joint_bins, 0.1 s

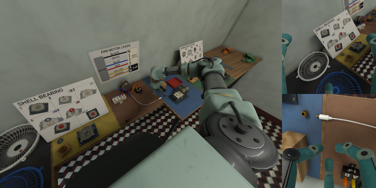R joints 81 61 -105 92 90 -80 -5, 507 -460 88, 15 -21 -97, 40 91 -13, 27, tips 0 -21 147, 19 11 147, -19 11 147. L joints -31 45 79 110 -89 101 -152, 283 510 376, 80 -54 -25, -50 -84 21, 142, tips 0 82 147, 71 -41 147, -71 -41 147. Torso joints 443. Base. Head -33 48. Camera 90 -42 676, 57 -37 -74, -54 -84 0

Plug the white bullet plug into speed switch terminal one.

131 121 115 131 126 114 134 48 128 128 128 128 128 128 128 128 128 128 128 128 128 128 128 128 255 128 128 128 128 128 128 128 128 128 128 128 128 128 128 128
